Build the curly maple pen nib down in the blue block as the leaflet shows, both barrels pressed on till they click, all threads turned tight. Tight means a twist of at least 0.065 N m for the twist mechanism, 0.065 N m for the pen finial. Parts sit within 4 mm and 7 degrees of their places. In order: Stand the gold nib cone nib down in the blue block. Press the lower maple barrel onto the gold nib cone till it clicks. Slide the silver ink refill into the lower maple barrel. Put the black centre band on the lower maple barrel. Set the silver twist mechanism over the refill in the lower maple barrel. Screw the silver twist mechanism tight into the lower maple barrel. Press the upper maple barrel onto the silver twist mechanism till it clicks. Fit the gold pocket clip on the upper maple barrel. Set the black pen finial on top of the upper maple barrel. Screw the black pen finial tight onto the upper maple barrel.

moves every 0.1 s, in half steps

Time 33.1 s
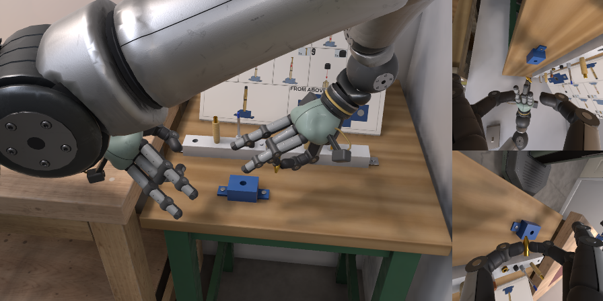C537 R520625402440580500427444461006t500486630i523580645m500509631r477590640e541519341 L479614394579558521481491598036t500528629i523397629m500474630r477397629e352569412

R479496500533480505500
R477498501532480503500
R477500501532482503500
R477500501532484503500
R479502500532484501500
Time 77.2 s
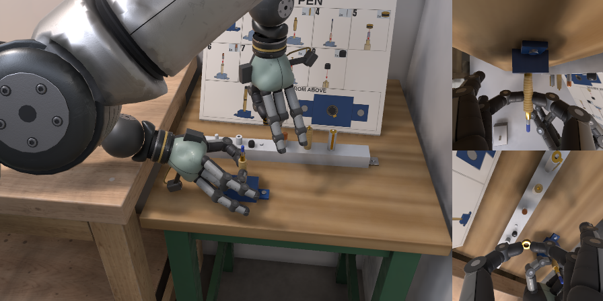C537 R518618428501600500546500411009t500484629i523589640m500511631r477590640e531508364 L506632407592538501503491600007t500514628i523423645m500489630r477423645e365585404

R482476468500464500500i500497502
R481480464500462500500
R478482461500462500500
R476482461500464500500
R478482461500464500500
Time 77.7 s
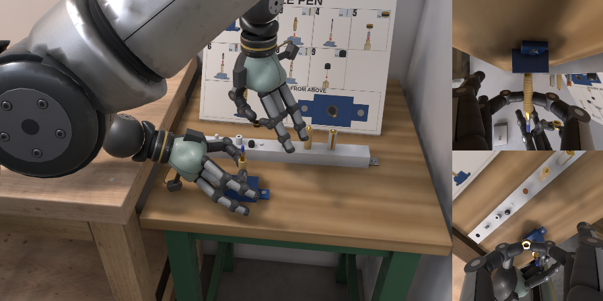C537 R513613418501600501574500433009t500484629i523586642m500511631r477590639e531504355 L506632407592538501503491600007t500514628i523423645m500489630r477423645e365585404

R478484461498464501500
R478484461498464501500
R478482461500464500500
R478486463500462500500
R480494468500464500500
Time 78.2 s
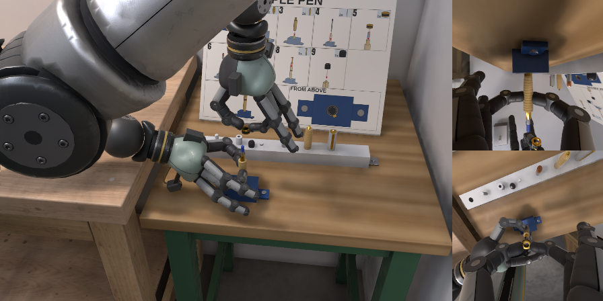C537 R507609408501600501593500463009t500484629i523586642m500511631r477590639e530500347 L506632407592538501503491600007t500514628i523423645m500489630r477423645e365585404

R485506477500464500500
R492522488500466500500
R496524495500476500500
R498512499500490500500
hold
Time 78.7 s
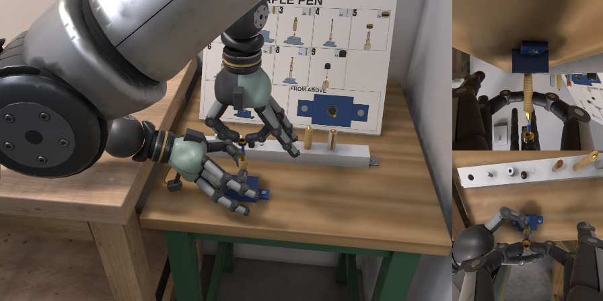C537 R506614406500600501599500484009t500484629i523586642m500511631r477590639e531501347 L506632407592538501503491600007t500514628i523423645m500489630r477423645e366585404

hold
hold
hold
R499504498
R497510497502500499500t500505497m500495498
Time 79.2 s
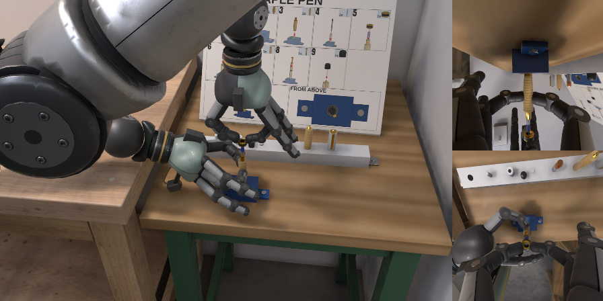C537 R506614406500600501599500483009t500484629i523586642m500511631r477590639e531501348 L506632407592538501503491600007t500514628i523423645m500489630r477423645e366585404

R497514497 Lt500485492m500529474
R499518498
R499528498
R498530499
R498518499
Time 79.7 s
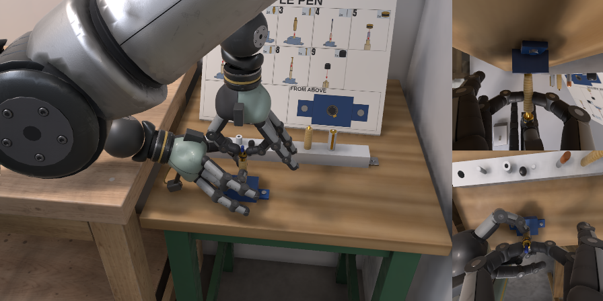C537 R506621406500600501599500483009t500485629i523586642m500511632r477590639e533505350 L506632407592538501503491600007t500514628i523423645m500489630r477423645e366585404

hold
hold
hold
R498504499
R497510497501500502500
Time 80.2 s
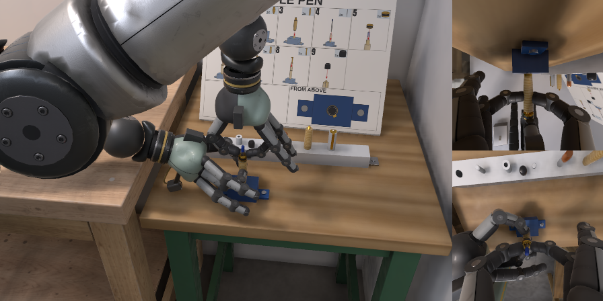C537 R506622406500600502599500484009t500485629i523586642m500511632r477590639e533506351 L506632407592538501503491600007t500514628i523423645m500489630r477423645e366585404

R497508497
R499502498
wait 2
Rt500502499m500497499
Rt500501500m500499500r500501500
Rt500499500m500501500
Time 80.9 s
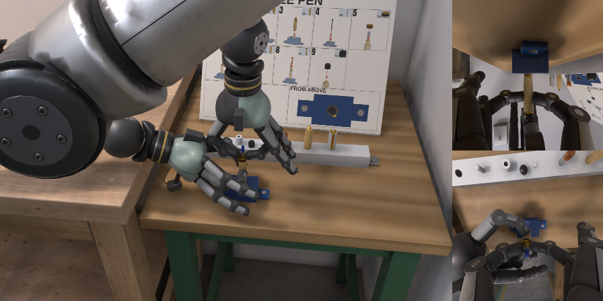C537 R506623406500600502599501483009t500485629i523586642m500511631r477590639e534507351 L506632407592538501503491600007t500514628i523423645m500489630r477423645e366585404

hold
Rt500498500m500502500r500500501
Rt500498500m500502500
Rt500494500i500501499m500506500r500501500
Rt500495500i500508494m500506500r500506496
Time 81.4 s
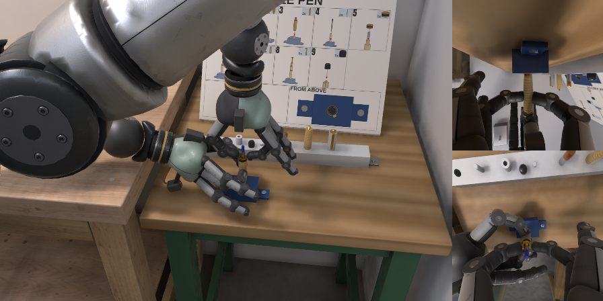C537 R506623405500600502599501483015t500482629i523586642m500514631r477590639e534507351 L506632407592538501503491600007t500514628i523423645m500489630r477423645e365585404

Rt500497500i500511492r500509493
Ri500513491r500509493
Ri500509493r500507494
Ri500506495r500504497
R498484499500506500500r500504497
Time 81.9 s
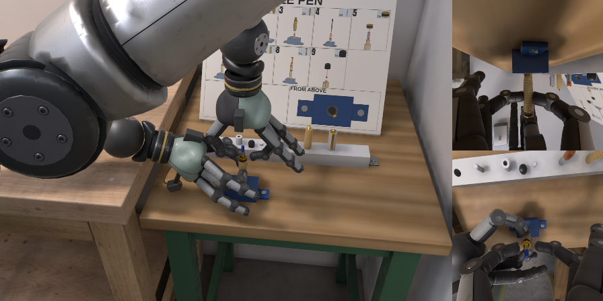C537 R506623405500600502599501483022t500479629i523601631m500519631r477600632e534507351 L506632407592538501503491600007t500514628i523423645m500489630r477423645e366585404

R498460499500516500500
R501444502500526500500
R507440508500532500500r500502498
R522456525500536500500
R537482547498536501500
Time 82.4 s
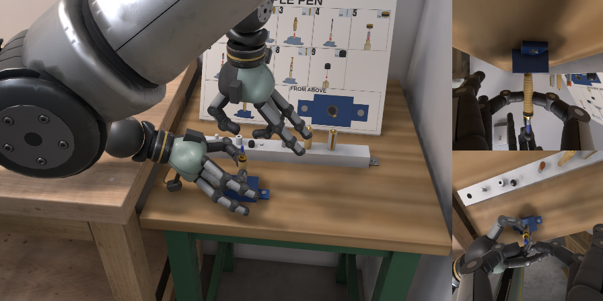C537 R508611408500600502592501460022t500479629i523602630m500519631r477601631e532502346 L506632407592538501503491600007t500514628i523423645m500489630r477423645e366585404

R548500561498536501500
R551506564500536500500
R549506558500536500500
R546510555499536498500
R538522549499536498500
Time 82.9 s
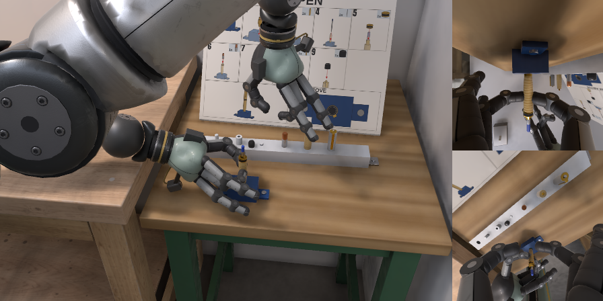C537 R522613425500600500572500430022t500479629i523602630m500519631r477601631e531505359 L506632407592538501503491600007t500514628i523423645m500489630r477423645e365585404

R531540539500536500500
R523548527502532499500
R515544516502524499500
R509530510502516499500
hold
